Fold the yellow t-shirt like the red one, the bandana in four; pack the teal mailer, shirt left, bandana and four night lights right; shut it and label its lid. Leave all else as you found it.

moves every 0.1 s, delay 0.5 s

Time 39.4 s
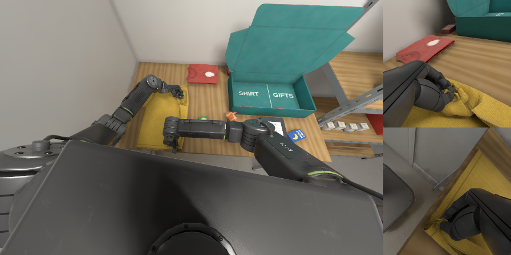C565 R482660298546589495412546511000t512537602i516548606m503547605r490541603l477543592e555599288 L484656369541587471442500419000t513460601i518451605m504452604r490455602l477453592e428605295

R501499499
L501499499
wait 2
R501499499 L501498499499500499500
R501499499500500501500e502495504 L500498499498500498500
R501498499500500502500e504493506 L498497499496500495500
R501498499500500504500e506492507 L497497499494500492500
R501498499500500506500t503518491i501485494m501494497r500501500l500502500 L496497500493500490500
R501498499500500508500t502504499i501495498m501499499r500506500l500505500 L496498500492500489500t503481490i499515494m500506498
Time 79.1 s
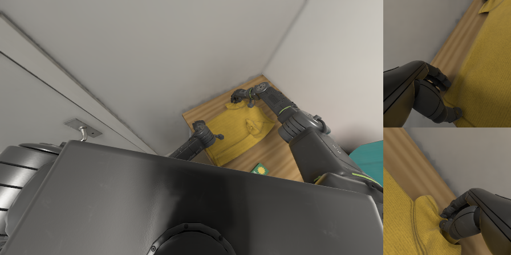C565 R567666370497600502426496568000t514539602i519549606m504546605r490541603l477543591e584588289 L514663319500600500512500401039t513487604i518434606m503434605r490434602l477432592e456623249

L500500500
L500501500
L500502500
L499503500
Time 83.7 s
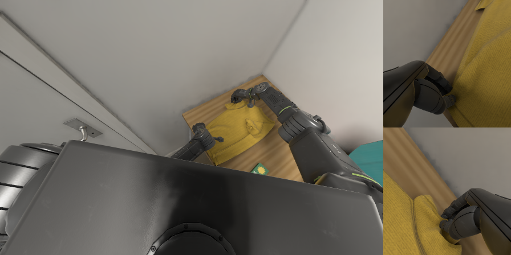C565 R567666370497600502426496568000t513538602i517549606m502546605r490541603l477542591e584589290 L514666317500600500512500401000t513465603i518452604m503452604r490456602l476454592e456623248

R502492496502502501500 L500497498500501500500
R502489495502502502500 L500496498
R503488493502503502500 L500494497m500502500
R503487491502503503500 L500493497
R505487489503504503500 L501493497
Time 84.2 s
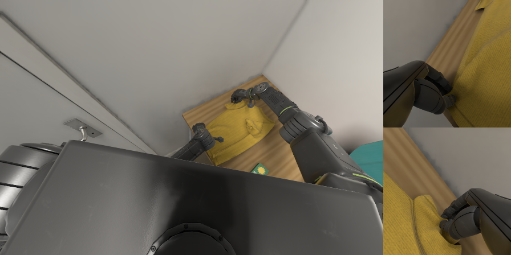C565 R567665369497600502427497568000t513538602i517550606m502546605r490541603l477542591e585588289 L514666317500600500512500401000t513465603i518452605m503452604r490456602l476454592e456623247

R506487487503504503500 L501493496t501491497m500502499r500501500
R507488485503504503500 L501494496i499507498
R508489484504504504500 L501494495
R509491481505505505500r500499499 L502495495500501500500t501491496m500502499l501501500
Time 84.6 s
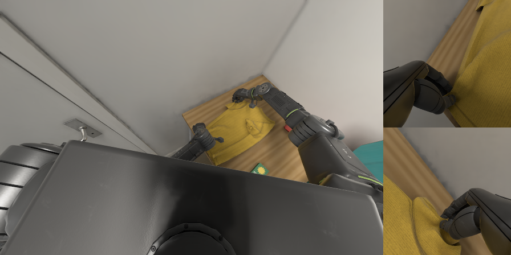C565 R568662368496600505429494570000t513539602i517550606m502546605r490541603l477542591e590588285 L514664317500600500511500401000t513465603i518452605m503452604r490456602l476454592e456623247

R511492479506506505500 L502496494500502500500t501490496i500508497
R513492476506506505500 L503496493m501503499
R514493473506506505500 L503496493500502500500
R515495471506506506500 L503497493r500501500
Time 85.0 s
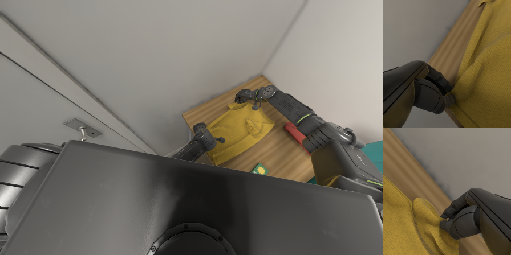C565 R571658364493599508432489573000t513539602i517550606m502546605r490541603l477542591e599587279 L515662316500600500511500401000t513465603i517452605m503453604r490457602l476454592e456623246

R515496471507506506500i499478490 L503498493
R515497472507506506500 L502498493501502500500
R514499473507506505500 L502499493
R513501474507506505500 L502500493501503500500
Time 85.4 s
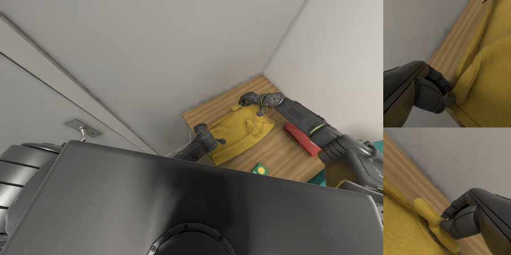C565 R574656357488598516438480576000t513539602i517550606m502546605r490540602l477542591e607587269 L516661314500600500510500400000t513465603i518452605m504453604r490457602l477455592e456623245

R513502475507506504500 L503501493501502500500
R513503475507506504500 L503501493502503500500
R513504475507506504500 L503502493
R512505475506505504500 L502502493502503500500
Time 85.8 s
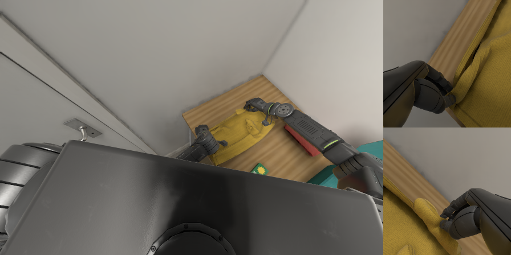C565 R580654349483596524445470578000t513539602i518549606m503546605r490540602l477542591e614587257 L517660312500600500508500400000t514465603i518452605m504454604r490458602l477455592e457623244

R511506477506505504500e492514469 L502503493
R510506480506505503500 L502503494502502500500e499499494
R509506483505505502500 L501503495502502500500e500499494
R507505486504504502500 L501502496
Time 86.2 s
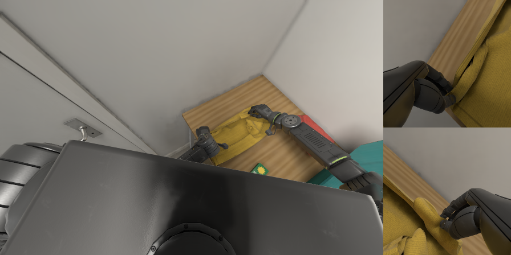C565 R584655341480592533452462579000t513539602i519549606m503546605r490540602l477542591e616590245 L518661310499600502505502400000t514465603i518452605m504454604r490458602l477455592e456623243

R506504488503503501500 L501502496
R503503491502502501500 L500501497501501499500
R502502494 L500501498
R501501497501501500500
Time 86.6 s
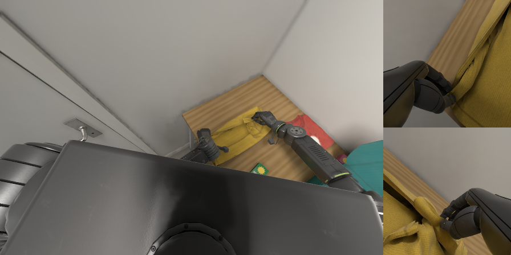C565 R588657334478589541459454579000t513539602i519549606m503546606r490540602l477542591e613594234 L519662308499600504503504400000t514465603i518452605m504454604r490458602l477455592e455623242

L499500499500500500500
hold
hold
hold
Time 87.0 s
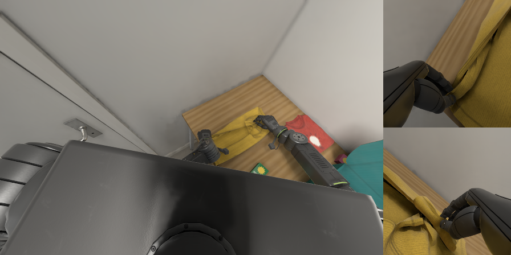C565 R590658330478587544462451578000t513539602i519549606m503547606r490540602l477542591e611598229 L520662307500600505501505400000t514465603i518452605m504454604r490458602l477455592e455623241

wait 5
L499499500
L498498501
L497495503
L495493505499500500500
L494491507
L494491507
L494492508
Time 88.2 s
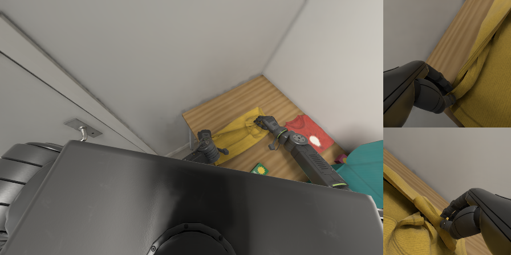C565 R591659330479587545463450578000t513539602i519549606m503547606r490540602l477542591e610598228 L520662307500600505501505400000t514465603i518452605m504454604r490458602l477455592e455623241

L494493508499500500500
L493495508
L493497508e502500501
L492499509499500500500e502500501
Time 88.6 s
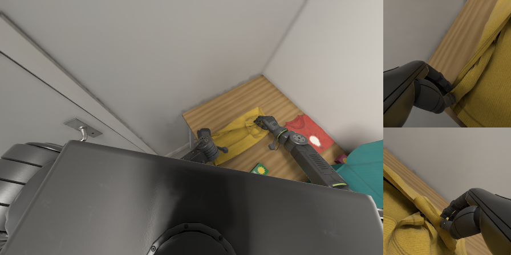C565 R591659330479587545463450578000t513539602i519549606m503547606r490540602l477542591e610598228 L519661309500600504501504400000t514465603i518452605m504454604r490458602l477455592e455623242

L492499509498500500500
R499499499 L493499509498500500500
L494499507498500500500
hold
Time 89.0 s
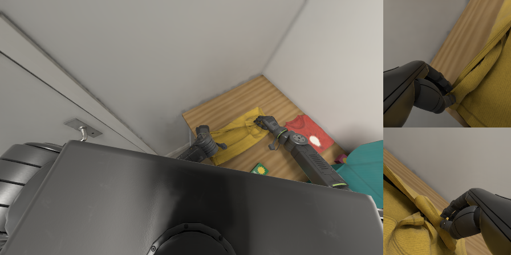C565 R591659330479587545463450578000t513539602i519549606m503547606r490540602l477542591e610598228 L517658311500600503501503400000t514465603i518452605m504454604r490458602l477455592e455623243

L498499500
L500497497501501500500
L502496494
L503495492502502500500
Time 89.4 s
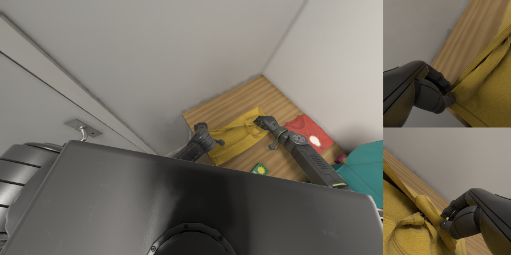C565 R591659330479587545463450578000t513539602i519549606m503547606r490540602l477542591e610598228 L515658315500600501501501400000t514465603i518452605m504454604r490458602l477455592e455623244

L504495490502502500500
L504496490502502500500
L504497490502502500500
L503499491
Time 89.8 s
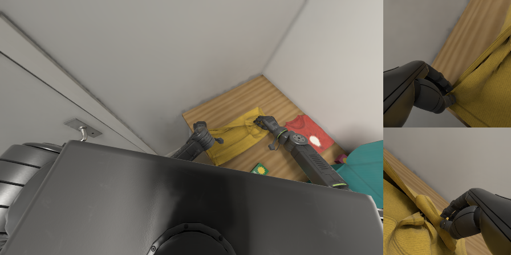C565 R591659330479587545463450578000t513539602i519550606m503547606r490540602l477542591e610598227 L515658315500600500501500400000t514465603i518452605m504454604r490458602l477455592e455623245

L503500492502501499500
L503501492503501499500
L503502492503502500500e501499490
L503504492503502500500e501499489
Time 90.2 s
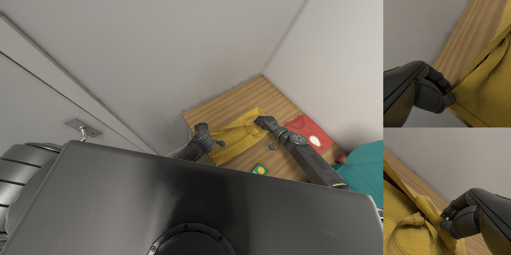C565 R591659330479587545463450578000t513539602i519549606m503547606r490540602l477542591e610598227 L516656313500600503498503400000t514465603i518452605m504454604r490458602l477455592e455623243

L503505492503502500500
L503505493
L502505493502501499500
L501504495502501499500
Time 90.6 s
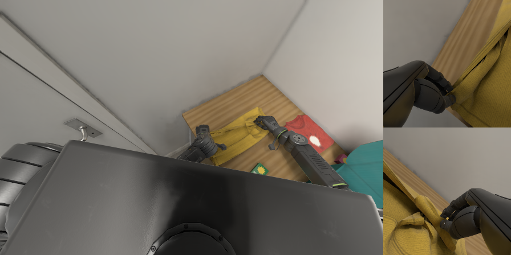C565 R591659330479587545463450578000t513539602i519549606m503547606r490540602l477542591e610598228 L517656310500600505497505400000t514465603i518452605m504454604r490458602l477455592e454623241

hold
L500501498
hold
hold
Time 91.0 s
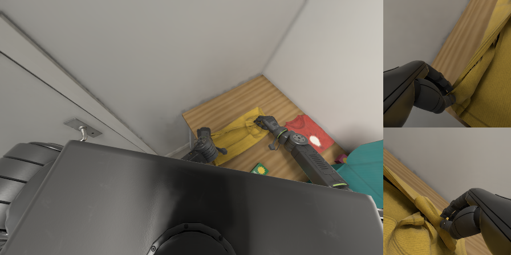C565 R591658330479587545463450578000t513539602i519549606m503547606r490540602l477542591e610598228 L519658308500600508495508400000t514465603i518452605m504454604r490458602l477455592e455622238

hold
L498500501
L496500503500499500500
R499499499 L495500507
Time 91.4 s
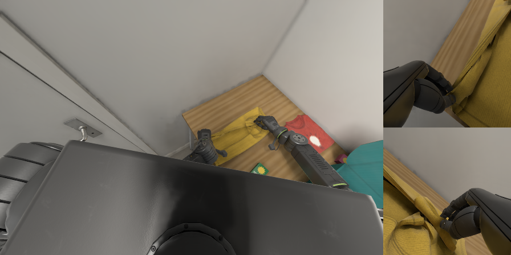C565 R591658330479587545463450578000t513539602i519549606m503547606r490540602l477542591e610598228 L519659307501600510494510401000t514465603i518452605m504454604r490458602l477455592e454622237

R499499498 L494500510501498500500
R500499498 L493500511501498500500
R500499498501500501500 L493500510
R500499498 L495500507500498500500
R500499498500499500500i498479491 L496500504
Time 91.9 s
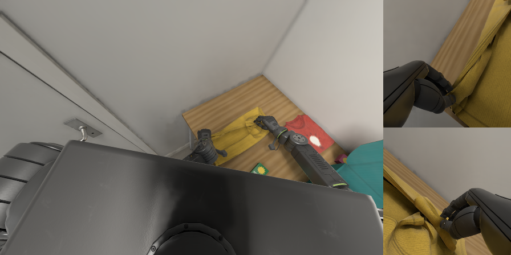C565 R591658330479587545463450578000t513539602i519549606m503547606r490540602l477542591e610598228 L519659307501600510494510401000t514465603i518452605m504454604r490458602l477455592e454622237

R500499498498499499500t502516492i498483493m501493496r499502501l499502501 L497500502t500494498i500506498m500501500r500498500l499498500
R500498498496500498500t501503499i499492497m501498498r499506501l499505501 Lt499502500i500500499m499497500r500494500l500496500
R500498498495500497500t500488502i500502498m501505499r500514501l500511500 Lt499509501i500495500m499494501r500489500l500493500
R500498497494500497500t500491503i499498499m501501500r500506500l500505500 Lt499507502i500496501m500496501r500493500l500495500
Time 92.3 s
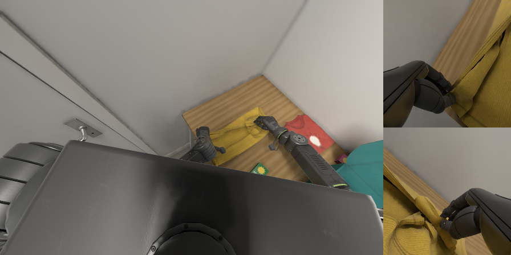C565 R591658329479587545463450578000t513539602i519549606m503547606r490540602l477542591e610598227 L517659311500599511496511401000t514465603i518452605m504454604r490458602l477455592e454622239

R500497497494500497500t499486502i500504499m501507500r501506499l501508500 L499499500t499511502i500492501m500492501r500492500l500492500
R500497498494500497500t500494501i500503500m500503500r500503499l500504500 Lt500505500i500497500m500497500r500497500
R498496500493499497500t500492500i500508500m500508500r500508500l501507500 L499499501t500507500i500494500m500494500r500493500l500491500
R497496501492499496500r500507500l500507500 L498499501
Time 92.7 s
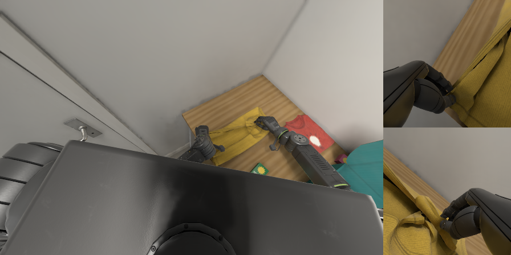C565 R591658329478587543462451579000t513539602i518550607m503547606r489542602l476544592e611597227 L517659312500599510497510401000t514466603i518452605m504453605r490455602l477454592e454623240

R496493502489498495500 L498497502499500500500t500503500
R496491503488498493500 L498495503r500499500
R496488504487498493500 L498492504498500500500
R498487503488498494500e513448545 L498491504
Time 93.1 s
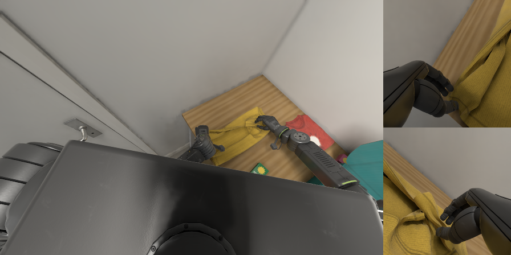C565 R592658328482591537461458582015t512525605i518552605m504553605r490551602l477553592e615592230 L517659312500599510497510401018t512476605i518445605m503445605r490445602l477445592e454623240

R499486504488499494500e507456537 L498490504498500500500
R497483505487499494500e502471526 L498487505498500500500e501501512
R494480508486499493500 L498485506e501501515
R493481509487499493500 L498486506498500500500e501502514
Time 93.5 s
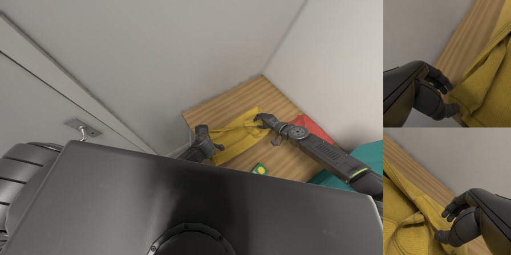C565 R590657329486595527457470585025t513521605i517558605m504558605r490558602l477560592e622581239 L516659313500600510497510401026t512480605i518441606m503441605r490441602l477439592e454623240

R493484508490499494500 L498489505
R496490504494499496500 L499493503
R497494501
hold
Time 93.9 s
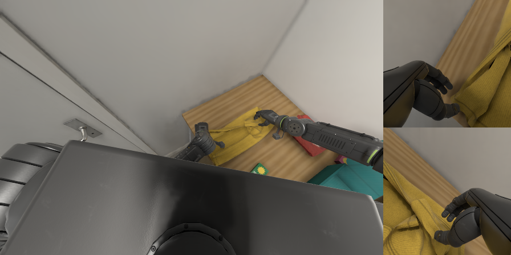C565 R590653330492599514454484587025t513520605i517558605m504558605r490558602l477560592e625565252 L516656315500600508497508400026t512480604i518441606m503441605r490441602l477439592e455623242

hold
hold
hold
hold
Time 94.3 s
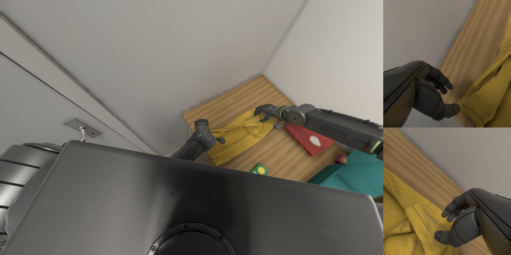C565 R589647333499600501452499588025t513520605i517558605m504558605r490558602l477560592e625562256 L516652316500600506497506400026t512480604i518441606m503441605r490441602l477439592e455623245

L497500499
R498500500500501500500t500501500i500499500m500499500r500499500l500499500 L495499498500501500500t500501500m500499500
R498501500500502500500 L492499498500502500500
R498501500500503500500t500502500i500498500m500498500r500498500l500498500 L488499497499503500500i500499500r500499500l500499500e493499493
R498502500500503500500t500506499 L483499497499504500500e489499491
R498502500500504500500t500503500i500498500m500498500l500498500 L479499495499505500500t500502500i500498500m500499500r500498500l500499500e483499492
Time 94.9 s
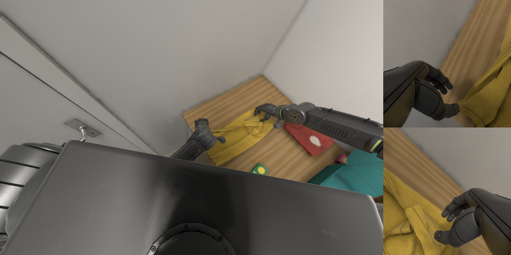C565 R588647333500600500452500588025t513520605i517558605m504558605r490558602l477560592e625562256 L516651317500600506497506400026t512480604i518441606m503441605r490441602l477439592e455623245

R498503500500505500500t500504499i500498500r500498500 L476499494499506500500r500499500
R498503500500506500500t501507498i500495499m500497499r500497500l500497500 L473499494499507500500m500498500r500499500l500498500
R498503500500506500500t500501500i500499500m500499500 L472499494499508500500
R498503500500506500500t500504499i500498499m500499499r500497500l500497500 L472499495499508500500t501501500i500499500r500499500
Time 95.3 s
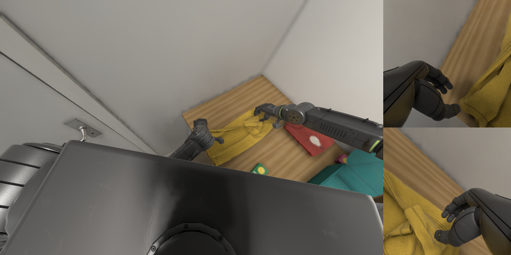C565 R588647333500600500453500589023t513521605i517557605m504557605r490557602l477559592e625562256 L514651316500600505496505400027t512481604i518441606m503441606r490440602l477439592e453623245

R498503500500506500500t499497501i500499500m500499500r500499500 L472499494499508501500r500499500
R498503500500506500500t500501500r500498500l500498500 L472500494499507501500t500502500i500498500m500499500r500498500l500499500e472495493
R498503500500506499500t501510497i500494499m500497500 L472499494499507501500e472493493
R498503500500506499500t500502501i500498501m500497501r500497500l500497500 L472499494499507500500t500502500m500498500l500498500e471492494
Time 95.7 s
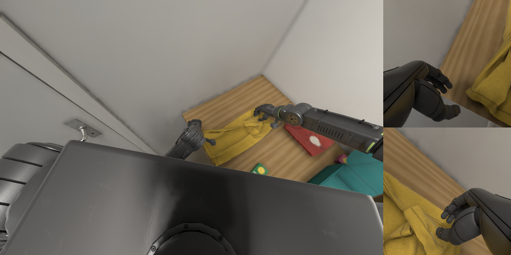C565 R588649333499600500458500591014t513527604i517554605m504555605r490555602l477557592e624564256 L507651315500600504489504401030t512482604i518439606m503439606r489439602l477437592e446623242

R498504500500506499500t500502500i500499500m500499500 L472499494499508500500r500499500
R498504500501506500500t501508498i500496499m500497499r500497500l500497500 L472500494499508500500i500499500r500499500
R498504500501506500500t500498501i500499500m500499500 L472499494499508500500t500501500m500499500r500499500
R498503500500506500500t500503499i500497500m500498500r500498500l500498500 L472499494499507500500t500502500i500498500m500499500r500499500l500499500
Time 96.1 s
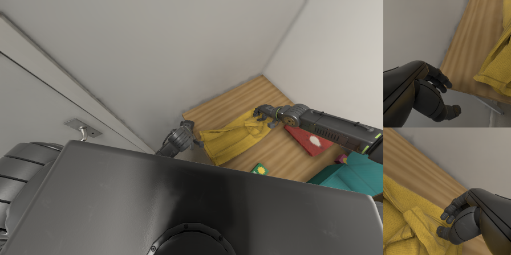C565 R588650333499600500465500594012t513528604i517552605m504553605r490552602l477554592e624566256 L498651313500600503480503402032t513483604i518438606m503438606r489438602l477436592e436621241

R498503500500506500500t499496502i500501501 L473499494499507501500r500499500
R498503500500505500500t499500500i501500500m499500500r500496500l500496500 L475499495499506500500m500499500r500499500l500499500
R498502500500504500500t501510496i500495498m500497499r500496500 L479499496499506500500r500499500
R498502500500504500500t500502500i500496500m500496500r500496500l501496499 L483499496
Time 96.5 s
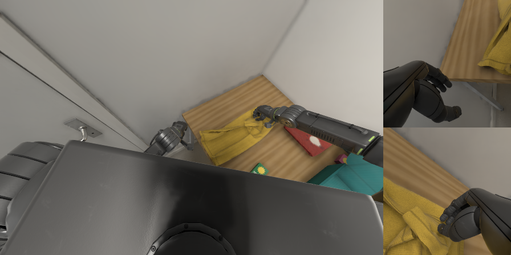C565 R587651334500600500471500596003t513534603i517548605m504551605r490549602l477551592e624568256 L489651311500600502471502404035t513485604i518437606m503436606r489436602l477434592e425618239

Rt500500502r500497500 L488500497500503500500
Ri500496500m500497501l500498500 L492500498500502500500
Rt500501500m500499501
Rt502515494i499491497m500496499
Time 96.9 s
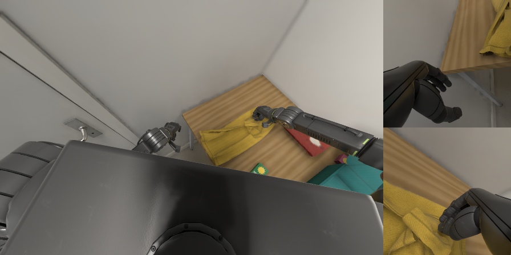C565 R587653334500600500478500597002t513533604i518547605m503549605r490547602l476548592e623570255 L480650309500600501463501407038t513486604i518435606m503435606r489435602l477433592e414613238

Rt503526486i498485493m500493496 L499500499
Rt504527485i498483492m501492495
Rt503516492i498488495m501496497
Rt502505498i498494498m500498499
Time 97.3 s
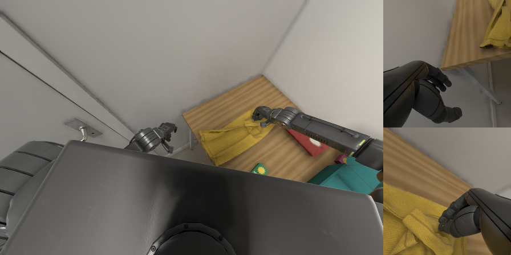C565 R587653334499600500481500598000t512535605i518544606m503545605r490542602l477544592e623571255 L476650308500600500460500409039t513487604i518435606m503435606r489434602l477433592e408610238

Rt501498501i500498500m499499501
Rt501498500m500499500
Ri500497499
hold
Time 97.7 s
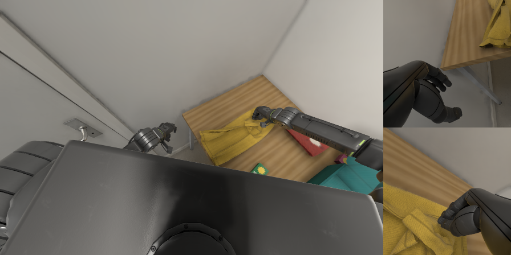C565 R587653334499600500481500598000t511542602i519542605m503543605r490542602l477543592e623571255 L475650308500600500459500409039t513487604i518435606m503435606r489434602l477433592e408610239

Ri500498499
hold
hold
R500502499
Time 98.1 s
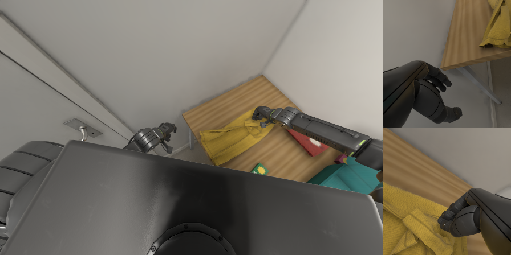C565 R587653334500600500481500598000t511539603i519543606m503543605r490542602l477543592e623571255 L475650308500600500459500409039t513487604i518435606m503435606r489434602l477433592e408610239

R500504499
R499508499
R498511498
R497512498t500500499i500498500
R496510498501501499500
R497508497
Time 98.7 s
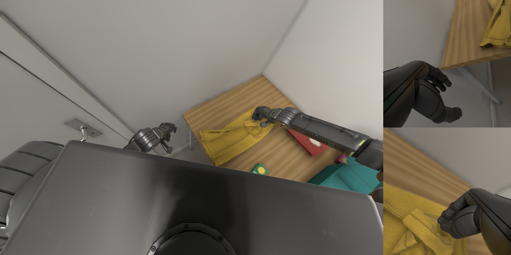C565 R587654334500600500481500598000t512538603i519543606m503543605r490542602l477543592e623571255 L475650308500600500459500409039t513487604i518435606m503435606r489434602l477433592e408610239

R498505495t501506498i499495498m500499499r500496500l500498500
R500503491500500500500t502518493i498489496m500495498l500496500
R502502487t504527485i497484492m500493496
R504502484
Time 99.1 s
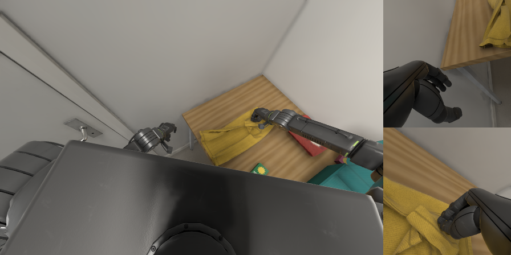C565 R587657334499600500481500598000t512538602i519543606m503543605r490542602l477543592e622573256 L475650308500600500459500409039t513487604i518435606m503435606r489434602l477433592e408610239

R504501482t504521487m501492496
R504501482t506519489i498487493m502492496
R504500482t506519489i499487493
R504501482
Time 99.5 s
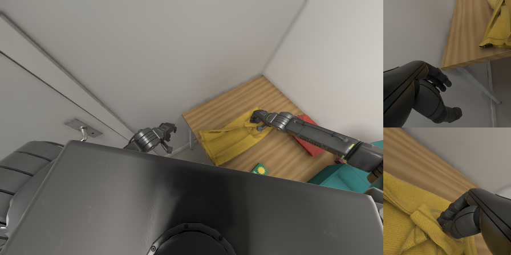C565 R586659332500600500482500598000t512542601i520539605m503543605r490539602l476541592e622575255 L475650308500600500459500409039t513487604i518435606m503435606r489434602l477433592e408610238

R505501482
R504501481
R504500481
R503500482
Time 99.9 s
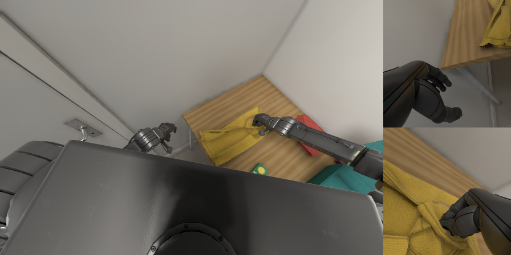C565 R588660327500600500482500598000t511547600i517538604m501543605r490538602l477540592e623574251 L475650308500600500459500409039t513487604i518435606m503435606r489434602l477433592e408610239

R502500484
R500499487
R498497490i498488494
R497493492t504510494i499493496m502494497r500502500l500502500
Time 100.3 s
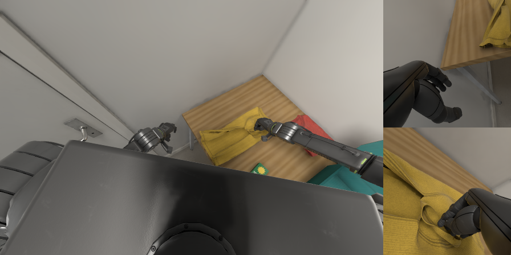C565 R590661321500600500482500598000t511548600i518538604m502543605r490538602l477540592e625573246 L475650308500600500459500409039t513487604i518435606m503435606r489434602l477433592e408610239

R496488492t503497502i500501500m502498499r500505500l500505500
R494482493t502485505i500509502m501504500r500509501l500507500
R494478493i500506501m500502500r500506500
R494480495t500484503i500507501m500504500r500505500l500505500
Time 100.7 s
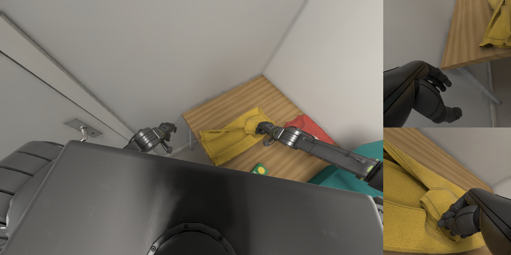C565 R590661316500600500482500598000t511548600i518538604m502543605r490538602l477540592e626572242 L475650309500600500459500409039t513487604i518435606m503435606r489434602l477433592e408610239

R496484496i500507502l500504500
Ri501507503
Rt500486504m500503501
Rt499486504i501508503
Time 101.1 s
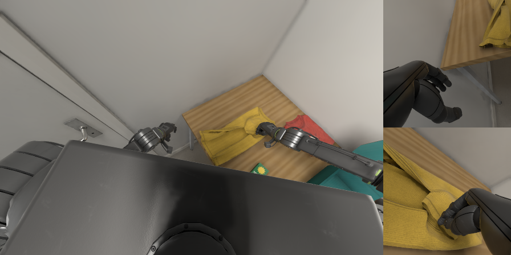C565 R589656314500600500482500598000t512546600i518541604m503545605r490545602l477545592e627570240 L475650308500600500459500409039t513487604i518435606m503435606r489434602l477433592e408610239

Rt499486504
Ri501507502
R499499499m501501500
R498498499t501498501r500501500
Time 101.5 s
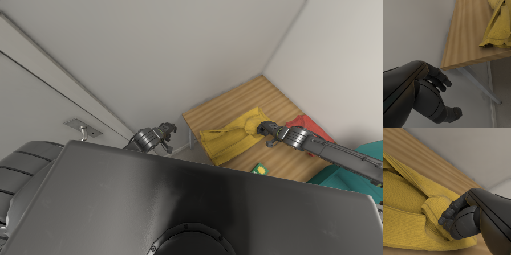C565 R588652313500600500482500598000t511544599i518541604m503545604r490548602l477550592e628567238 L475650309500600500459500409039t513487604i518435606m503435606r489434602l477433592e408610239

R495498500i499500499
R491497500t501499501m500501500r500501500l500502500
R484496500499500499500r500501500
R476495501498500499500t501498501i500502500m500503501r500502500l500503500e498505511
